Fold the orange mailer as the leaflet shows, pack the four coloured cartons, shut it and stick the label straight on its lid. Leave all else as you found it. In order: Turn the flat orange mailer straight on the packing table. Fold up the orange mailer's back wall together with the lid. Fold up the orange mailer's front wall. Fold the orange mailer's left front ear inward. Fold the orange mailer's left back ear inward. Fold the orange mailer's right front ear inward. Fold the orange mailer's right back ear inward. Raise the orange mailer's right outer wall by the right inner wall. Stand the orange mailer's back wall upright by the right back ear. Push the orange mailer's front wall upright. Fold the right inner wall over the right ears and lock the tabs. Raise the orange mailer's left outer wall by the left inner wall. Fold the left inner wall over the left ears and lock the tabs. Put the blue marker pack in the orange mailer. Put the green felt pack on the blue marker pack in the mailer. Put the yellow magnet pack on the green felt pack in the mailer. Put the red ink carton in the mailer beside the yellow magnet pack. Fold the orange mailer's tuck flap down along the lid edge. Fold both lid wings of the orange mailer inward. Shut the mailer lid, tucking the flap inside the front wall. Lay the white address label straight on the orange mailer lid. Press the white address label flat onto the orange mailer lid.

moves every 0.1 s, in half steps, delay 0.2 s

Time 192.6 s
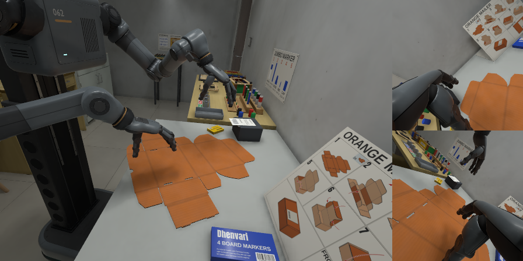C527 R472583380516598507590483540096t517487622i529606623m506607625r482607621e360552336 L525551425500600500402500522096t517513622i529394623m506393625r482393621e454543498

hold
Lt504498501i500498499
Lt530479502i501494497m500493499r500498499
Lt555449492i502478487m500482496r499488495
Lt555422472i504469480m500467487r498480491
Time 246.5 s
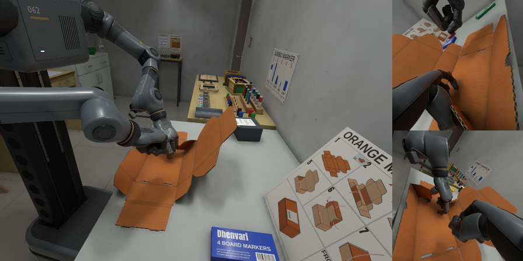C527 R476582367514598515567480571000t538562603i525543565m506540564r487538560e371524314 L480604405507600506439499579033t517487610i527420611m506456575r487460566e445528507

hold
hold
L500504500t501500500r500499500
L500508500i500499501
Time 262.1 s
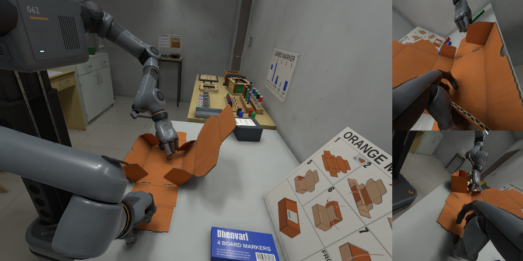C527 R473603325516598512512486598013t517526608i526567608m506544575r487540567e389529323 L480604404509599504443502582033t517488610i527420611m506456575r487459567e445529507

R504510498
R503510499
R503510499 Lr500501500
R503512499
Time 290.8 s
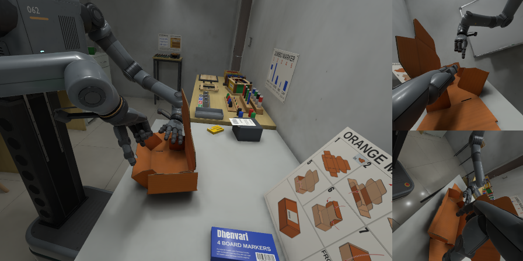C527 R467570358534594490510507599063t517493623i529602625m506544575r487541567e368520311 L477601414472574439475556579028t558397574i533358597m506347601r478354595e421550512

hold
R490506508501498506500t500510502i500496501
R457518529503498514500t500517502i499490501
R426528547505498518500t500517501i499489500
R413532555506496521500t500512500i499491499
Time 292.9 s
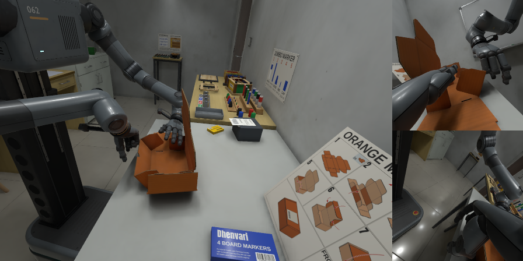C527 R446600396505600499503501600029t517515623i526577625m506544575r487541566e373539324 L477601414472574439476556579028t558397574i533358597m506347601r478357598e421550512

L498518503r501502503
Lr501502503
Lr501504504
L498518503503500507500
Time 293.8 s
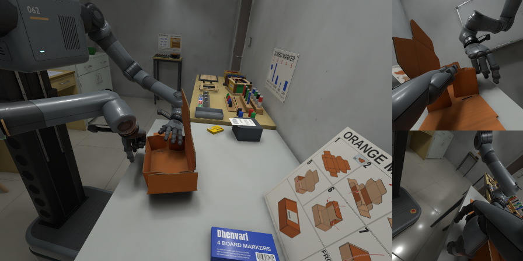C527 R451601396505600499504501600029t517515623i526577625m506544575r487540567e377539325 L477602414477576439479557579028t558397574i533358597m506347601r478356597e420550512

L501516503503500495500r501503503
L499516502
L499516502501500503500
Lt503500500r500501502
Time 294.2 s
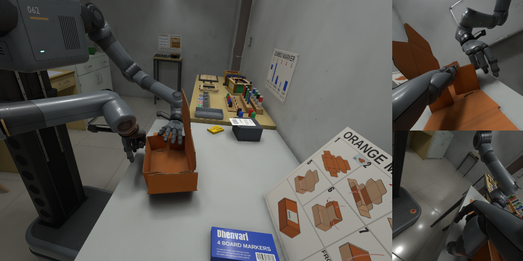C527 R451601396505600499504501600029t517515623i526577625m506544575r487541567e377539325 L479603414485579440485558580028t558397574i533358597m506347601r478357598e419551512

hold
Lt502500500r501502502
Lt498499500r501501502
hold
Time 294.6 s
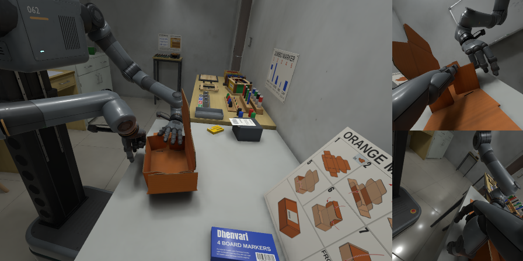C527 R451601396505600499504501600029t517515623i526577625m506544575r487541567e377539325 L479603414486578439485559579028t559397574i533358597m506347601r478355596e419551512

Rr500499500 L499516502502500504500r501502503
L501518503502500501500r501502503
hold
L498518503502500504500r501503504
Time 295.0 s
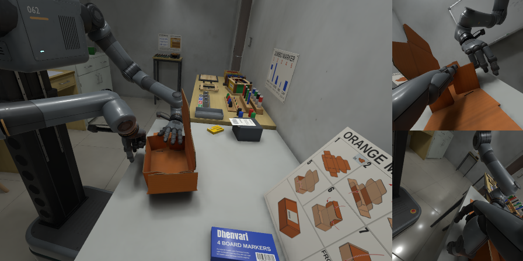C527 R451601396505600499504501600029t517515623i526577625m506544575r487540567e377539325 L479604414487578439486559580028t558396574i533358597m506347601r478354595e419551512

Lt499500501r501504504
hold
hold
Lr501504504
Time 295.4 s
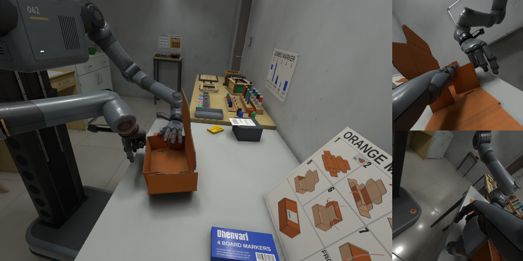C527 R451601396505600499504501600029t517515623i526577625m506544575r487540567e377539325 L480604414487579439486559580027t557396574i533358597m506347601r478355596e419551512

R501500498 L497516501r501505504
L499518502503500502500r501504504
L499518502503500499500
L499518502t502501500r500500501
L499518502503500499500
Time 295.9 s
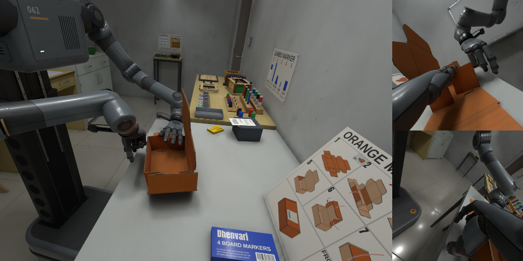C527 R451600396505600499504501600029t517515623i526577625m506544575r487540567e377539325 L480604414487579439486559579027t555396574i533358597m506347601r478359599e419551512

Lt504501500r501501502
Lt506502499
Lt507502499
Lt504501500r501503504
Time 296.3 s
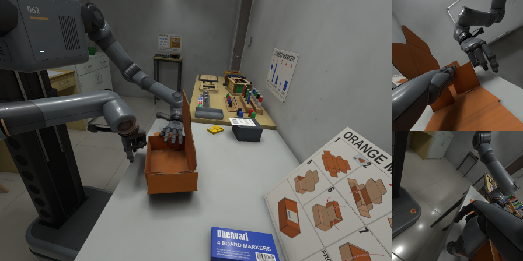C527 R451600396505600499504501600029t517515623i526577625m506544575r487540567e377539325 L480604414489579439487559579027t554395574i533358597m506347601r478357597e418551512

hold
Lt504502500r501502503
hold
L499520502504500501500r501502502
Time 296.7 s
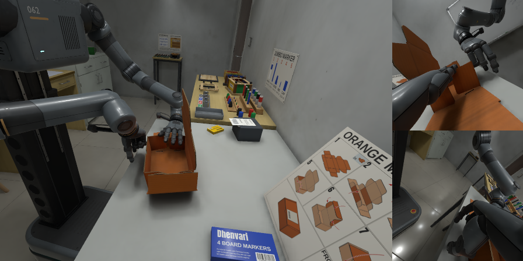C527 R451600396505600499504501600029t517515623i526577625m506544575r487540567e377539325 L480604414489579439487559579027t557396574i533358597m506347601r478357598e418551512

L499520502506500499500r501502502
Lt503502501
Lt503502501
Lr500501501
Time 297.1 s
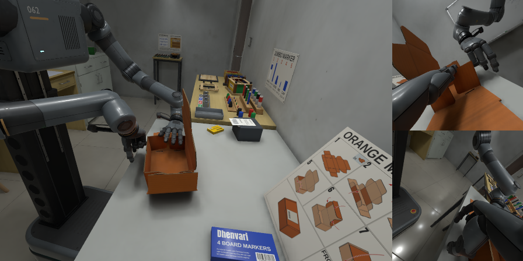C527 R451600396505600499504501600029t517515623i526577625m506544575r487540567e377539325 L481604414490579440488559580027t557396573i533358597m506347601r478357598e419551512

hold
L497520501503502499500t506502501r500500501
hold
L494520501t505502500
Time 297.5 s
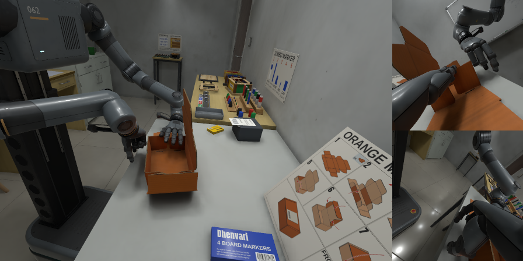C527 R451600396505600499504501600029t517515623i526577625m506544575r487540567e377539325 L481604414490579440488559580027t555396574i533358597m506347601r478357598e419551512

L494520501503500502500t507503500r501501501
Lt508503500r501502503
Lt507502500
L496522502504500501500t507503500r501503503
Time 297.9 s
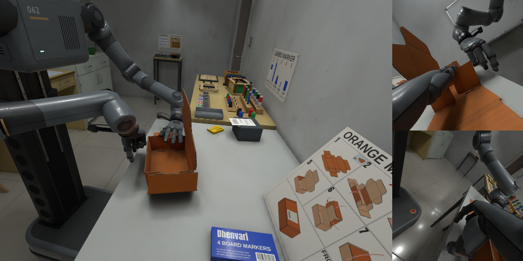C527 R451600396505600499504501600029t517515623i526577625m506544575r487540567e377539325 L481604414491579440489559580027t555396574i533358597m506347601r478354595e419551512

L496520502504500498500t507503500r501502501
L497520501504500498500
L496518499r501501501
L493516500504502498500
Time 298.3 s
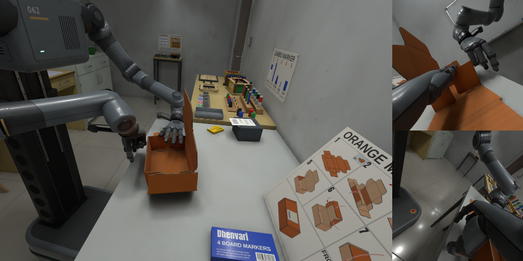C527 R451601396505600499504501600029t517515623i526577625m506544575r487540567e377539325 L481604415491579440489559580028t557396574i533358597m506347601r478356598e418551512

Lt507503500r501501501
L493518500r501503502
Lr501502502
L491516499503500499500r501500501
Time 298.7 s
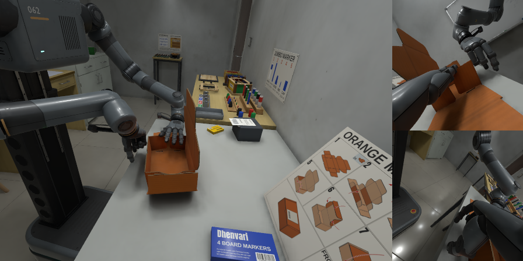C527 R451601396505600499504501600029t517515623i526577625m506544575r487540567e377539325 L481604415491580440489559580028t558397574i533358597m506347601r478356597e419551512

L489514498502500504500r500499500
L487512498503500507500r501500501
L487512498502502508500r501502503
L488514499501502510500t505503501r501502503
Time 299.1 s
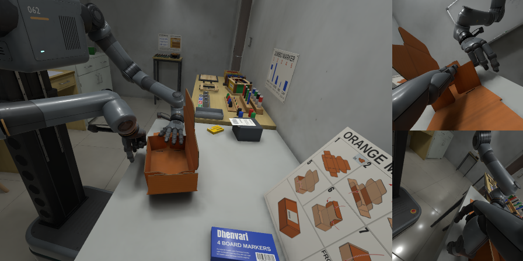C527 R451601396505600499504501600029t517515623i526577625m506544575r487540567e377539325 L481604415489579440487559580028t559397574i533358597m506347601r478356596e419551512

L488512499501500513500t505503501r501502503
Rr500501500 L490514501502500511500t505503500
L493514500r501503503
Lt502501500r501504504
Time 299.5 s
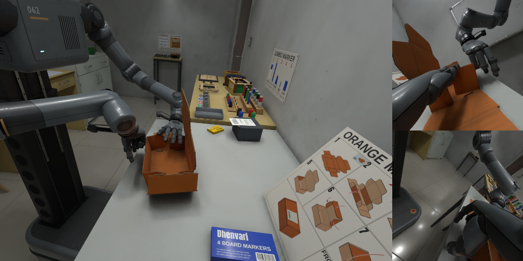C527 R451601396505600499504501600029t517515623i526577625m506544575r487540567e377539325 L479603414484578439484559579030t563399574i533358597m506347601r478355596e419551512

L494516501501500506500t500499500r501503503
Lt498499500r501502503
Lt499499500r501503504
R502502504 Lt500500499r501503504
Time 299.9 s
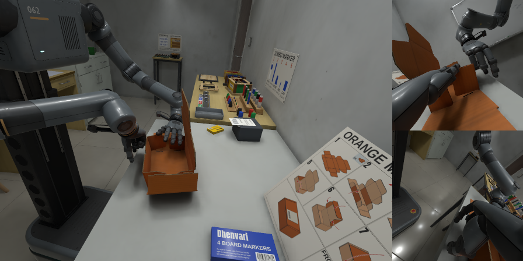C527 R451601396505600499504501600029t517515623i526577625m506544575r487541566e377539325 L478603414483577439483559579031t564399574i533358597m506347601r478355596e418551512

R500502514 Lt500500499r501504504
R500500522r500500501 Lt495498500
R507500519 Lr501503504
R513500513 Lr501504504
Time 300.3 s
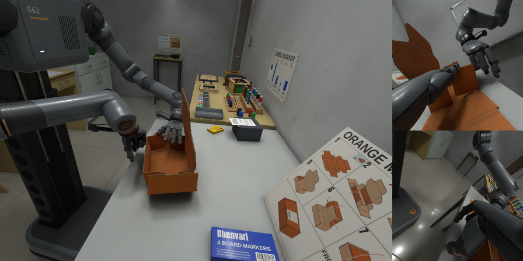C527 R451601398505600499504501600029t517515623i526577625m506544575r487541567e377539326 L478603414483577439483559579030t563399573i533358597m506347601r478356597e418551512

R517502507 Lr501504504
R518502505 L497516501r501503504
Lr501504504
Rr500499500 Lr501504505
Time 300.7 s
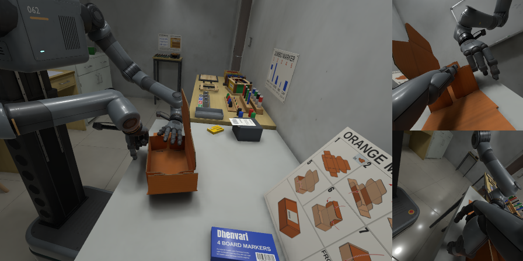C527 R453601400505600499504501600029t517515623i526577625m506544575r487540567e379540328 L478604414483578439483559579028t558397574i533358597m506347601r478357598e418551512

L494516501r501503504
Lr501503504
Rr500500499 L496518502502500504500r501502503
L501520503504500498500
L503522502504500493500
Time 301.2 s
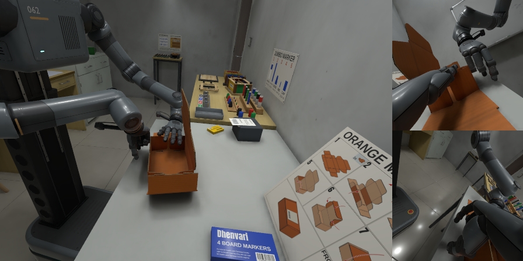C527 R454601401505600499503501600029t517515623i526577625m506544575r487540567e380541328 L479603414484578439484559579028t558397574i533358597m506347601r478356597e418551512

L505520503504500493500r501503504
L505520503504500493500t499499500r501503503
L505520503504500493500r501504504
L505520503503500495500r501504504
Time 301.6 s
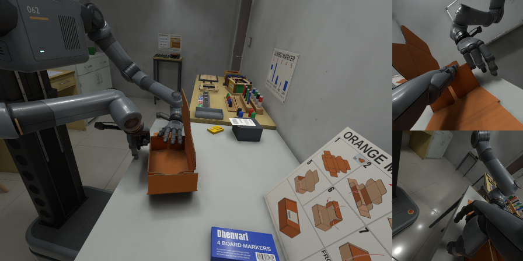C527 R454601400505600499503501600029t517515623i526577625m506544575r487540566e380541328 L480604414490580440488559580028t558397574i533358597m506347601r478355596e418551512

Lr501502502
Lt501501501r501501501
Lr501500501
Lr501500501
L501518503503500499500r501500500
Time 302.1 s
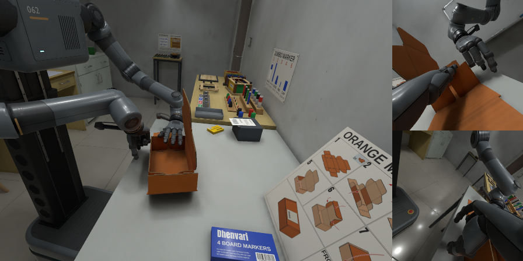C527 R454601400505600499504501600029t517515623i526577625m506544575r487540566e380541328 L481605414494580441491559580027t558396574i533358597m506347601r478358599e418551512

Lr501501501
L499520502r501500500
Lr501500500
R501500498 L497520501r501501501
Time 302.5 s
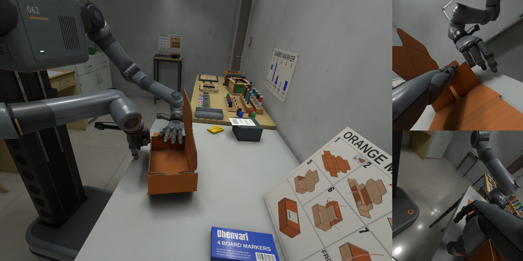C527 R454601400505600499504501600029t517515623i526577625m506544575r487540566e380541328 L481604414494580441491559580028t558397574i533358597m506347601r478356598e418551512

R497502498502502501500 L493520500r501501501 B502500503
R491502496 L488520499503502499500r501501501 B505500506
R488502497 L484520499r501500500 B507500509
R485500497499502502500 L481518497504502501500r501500500 B509500512
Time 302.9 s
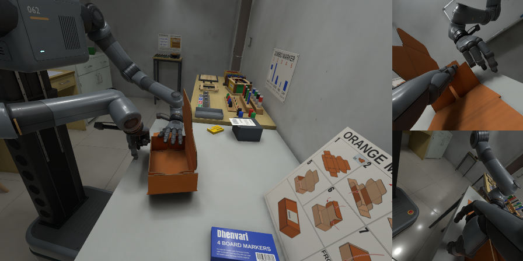C527 R453601401505600499504500600029t517515623i526577625m506544575r487540566e380541328 L481604415494580440490559580028t557396574i533358597m506347601r478356598e418552512

R479502496499504502500 L476518496504504501500r501500500 B511500515
R471502493500504500500 L471518493503504499500t501501501r501500501 B513500518
R470502487500504500500 L470518487502506501500r501501501 B514500519
R467500485500506500500 L466518482502506501500r501501501 B515500520
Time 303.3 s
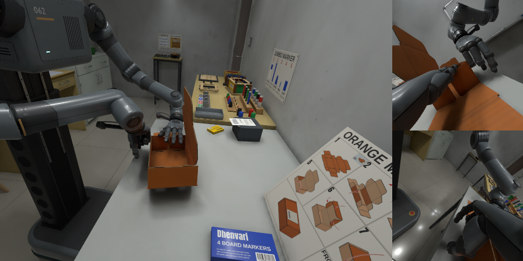C527 R454601402505600499502501600029t517515623i526577625m506544575r487540566e384540326 L481605416494581441489558581028t558397574i533358597m506347601r478356597e418552514

R466500482500508500500r500501501 L466518480502506501500r501500500 B515500520
R466502482499508502500 L465518477503508499500t499500500r501501501 B516500520
R464500481499508502500 L465518477503508499500r501501501 B516500520
R467500481502508501500 L464518474502508501500r501502502 B516500520
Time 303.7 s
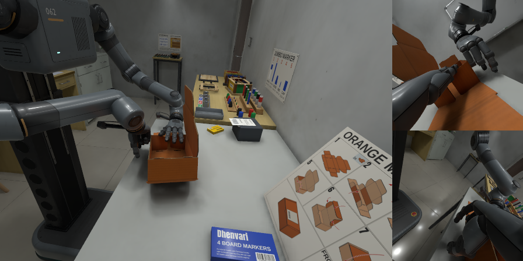C527 R454601403505600499501501600029t517515623i526577625m506544575r487540567e388538323 L481605418495580441488559580028t559397574i533358597m506347601r478355596e417553516

R470502480502508501500 L467518473502508501500t499500500r501501501 B514500519
R472500481499508502500 L469516475503508499500r501501501 B513500517
R473500482499506502500 L471516478503508499500t501500501r501501502 B512500515
R478500483500506500500 L476516479503508499500r501501502 B510500513
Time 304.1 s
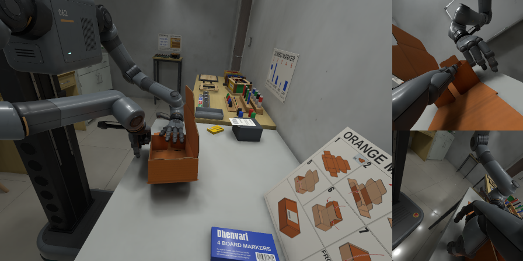C527 R454601403505600500501500600029t517515623i526577625m506544575r487540567e392535319 L482605418495580440488559580028t558397574i533358597m506347601r478356597e418554517

R482500483500506500500 L480516480503506499500r501501502e506500494 B508500510
R487502487499506502500 L482518483503504502500t499500501r501501502 B505500507
R491500489 L487518487503504502500r501501501 B503500504
R495500489500504500500 L493518488503504499500r501502502
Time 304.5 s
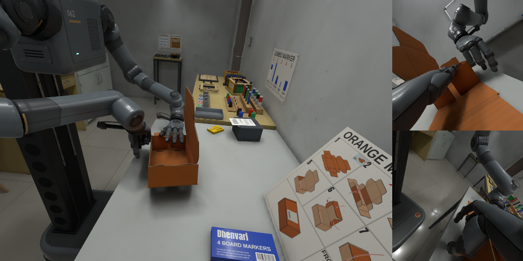C527 R454601402505600499502501600029t517515623i526577625m506544575r487540567e394531316 L482605417495580440489559580028t558397574i533358597m506347601r478355597e419554518

R498502492 L496518492503504499500r501505505
R499502494 L496520492r501502501
L496520495t503501500r501500499
R501500498500502500500 L496520499504502505500r501499498
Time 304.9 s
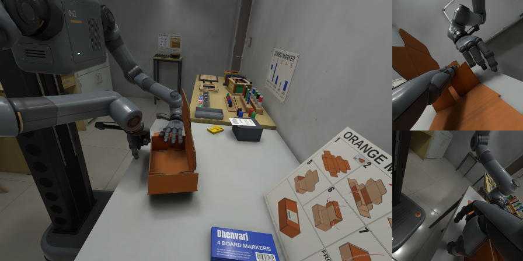C527 R454601401505600499503501600029t517515623i526577625m506544575r487541567e394530315 L482604415495580440492559580027t555396575i533358597m506347601r478357599e420554517

L494518501t504501499r501500498
Lr501500498
R503502499 Lt504501500r501500497
Lt504502500r501500497
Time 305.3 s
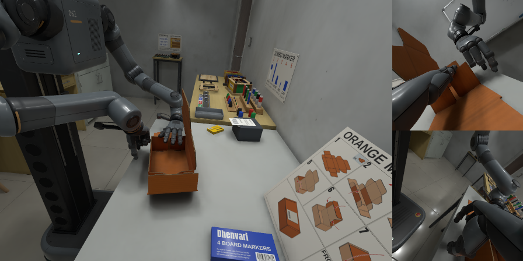C527 R454600400505600499504501600029t517515623i526577625m506544575r487541567e393529315 L482604414494580441492559580027t556396574i533358597m506347601r478357599e421554517

L496518502t504502500
Lt502501500r501501499
L494516501t500500501r501500499
L494518501t502501501r501499498
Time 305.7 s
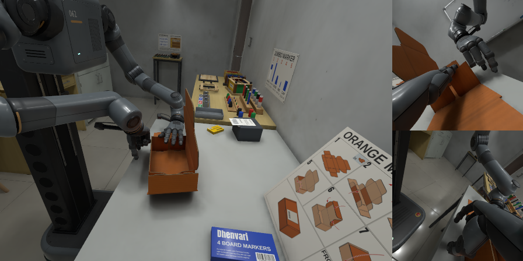C527 R454601400505600499504501600029t517515623i526577625m506544575r487541567e393529315 L482605414493580441491559580028t558397574i533358597m506347601r478357596e421554516

Lt504502501r501499499
Lr501500501
Lt503502500r501500502
R499500494500498500500 Lt505503500r501500502
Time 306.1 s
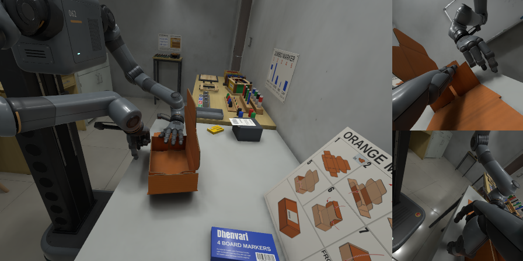C527 R454601400505600499504501600029t517515623i526577625m506544575r487541567e393529315 L481605414492580440490559580027t557396574i533358597m506347601r478356595e421554516

R490498460500486500500 Lr501501502
R482496419502474501500 Lt504502500r501501502
R484488398504472501500 Lt506502501r501501502
R492480396507480500500 Lr501501503
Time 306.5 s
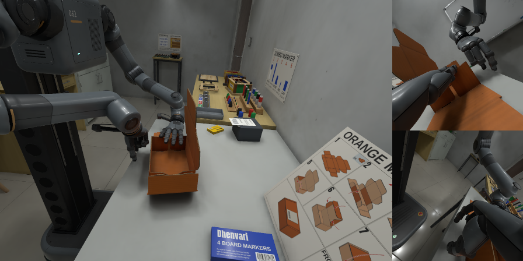C527 R452600395506600499498501600029t517515623i526577625m506544575r487541567e393526313 L482605414492580440490559580028t556397574i533358597m506347601r478356595e421554516

R503470398507490500500 Lt505502501r501502503
R510462398510498499500 Lt506503500r501502503
R513460401510500499500 Lr501502503
R515460402510500499500e483444496 Lr501502503
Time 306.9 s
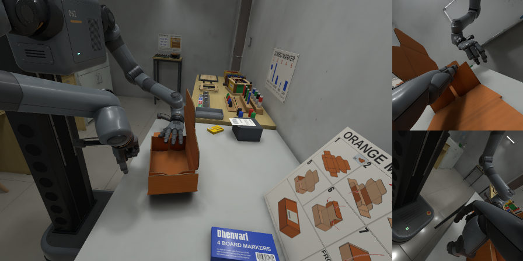C527 R451595373507600505486496599029t517515623i526577625m506544575r487541567e391505306 L482605414493580440491559580028t557396574i533358597m506347601r478356596e421554516

R517460401513502499500e486460500 Lt508503500r501502503
R520462401513502499500e490472501 Lt509503500r501502503
R532466401514500497500e493504500 Lr501502502
R545474403516498494500e500534500 L496520502t505502501r501501501
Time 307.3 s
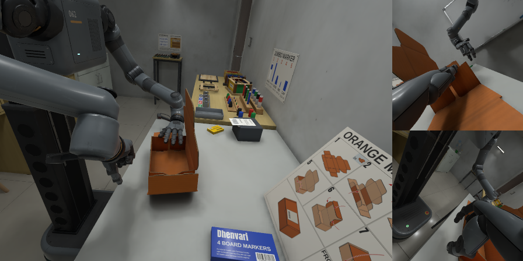C527 R455586352509599514487487598029t517515623i526577625m506544575r487541567e388492305 L482605414493580440491559580028t558397574i533358597m506347601r478355597e421555516

R555478409518498495500 Lt502501501r501502503
R564480418516498494500 Lr501501501
R579484439513498494500 Lr501501501
R589486460512498496500 L496518502r501500500
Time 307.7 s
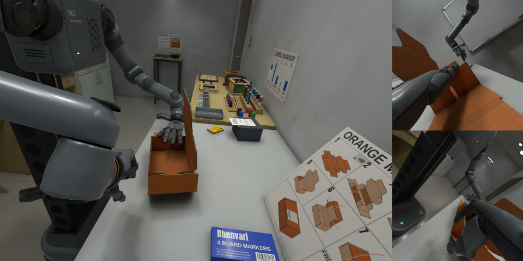C527 R464579333513596526485476596029t517515623i526577625m506544575r487541567e388497305 L481604414494580440492559580028t559397574i533358597m506347601r478356598e421554516

R564492483507498497500 Lr501501500
R528498494 Lr501500500
L496518502503500499500t503501500r501502501
Lr501501501
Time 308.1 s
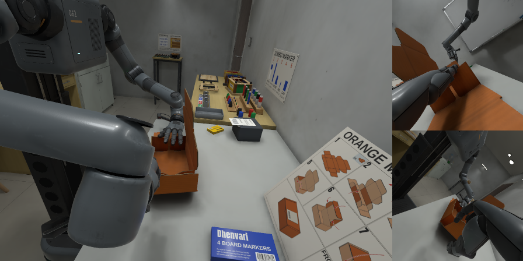C527 R479576326516593534482469593029t517515623i526577625m506544575r487541567e399510307 L482605414493580440491559580028t559397574i533358597m506347601r478356597e421554516

L496518502r501502502
Lr501501501
L498516503504500498500r501501502
L498516503503500495500r501501502
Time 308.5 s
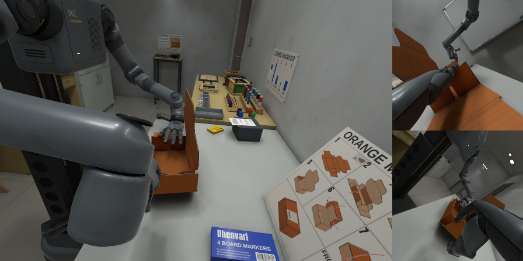C527 R479576326516593533482470594029t517515623i526577625m506544575r487541567e399510307 L481605414493580440491559580028t559397574i533358597m506347601r478356597e421554516

L496516502503500495500t502501501r501501502
L496516502503500495500r501501502
Lr501501501
Lt504502501r501501500
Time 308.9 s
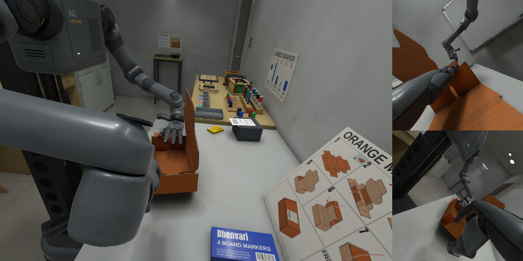C527 R478576326516593533482470594029t517515623i526577625m506544575r487541567e399510308 L482605414495580440492559580028t558397574i533358597m506347601r478356598e420554516

Lt503502501r501502501
Lr501500499
Lt504502500r501499499
Lt503502500r501499499
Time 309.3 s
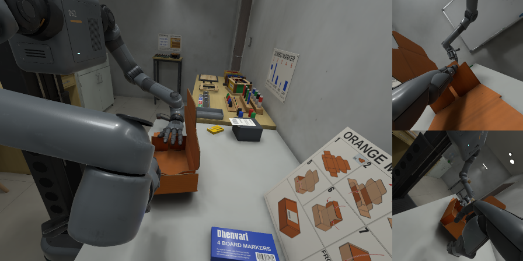C527 R478576326516593533482470594029t517515623i526577625m506544575r487541567e399510307 L482604414495580440492559580028t558397574i533358597m506347601r478358599e420554516

Lr501499500
Lt502501501r501499500
R503500499 Lt504502501r501500501
R518500502 Lr501501501
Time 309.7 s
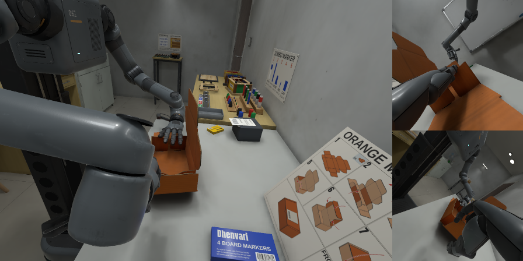C527 R479576326516593533482470594029t517515623i526577625m506544575r487541567e399510307 L482604414495580440492559580028t557397574i533358597m506347601r478356597e420554516

R537500505 Lt504502500r501501502
R549500509 L499518502t503501500r501501501
R549500509502500501500 Lr501501501
R535504516511498502500 Lt504501500r501502502
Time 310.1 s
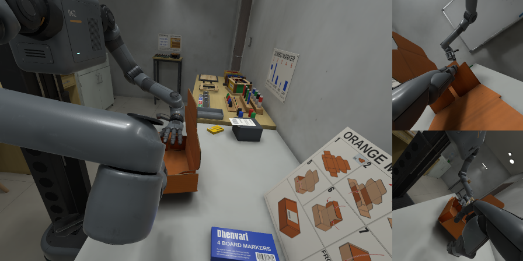C527 R483576327516593533482470594029t517515623i526577625m506544575r487541567e402512308 L481604414495580440492559580028t557397574i533358597m506347601r478355597e420554516

R519512525521496502500 Lt503501500r501500500
R508518532529494503500 L498518503504500501500t504502500r501499499
R503520535534494503500 Lr501499499
R501522539536492504500 L497516501r501499499
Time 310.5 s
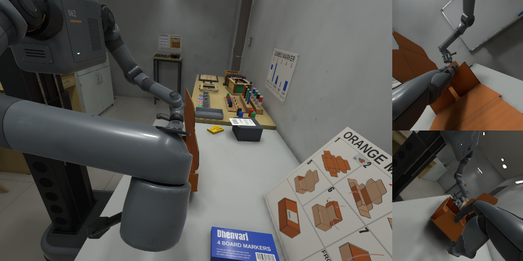C527 R489577332514589543481460590029t517515623i526577625m506544575r487541567e411518312 L482604414496580441493559580027t557396574i533358597m506347601r478357599e420554517

R499524538536492504500 Lt506502501r501500499
R499524538537492505500 Lt507503501r501500499
R499526538536494504500 Lr501500499
R498522539527494503500 Lt503502500r501500498
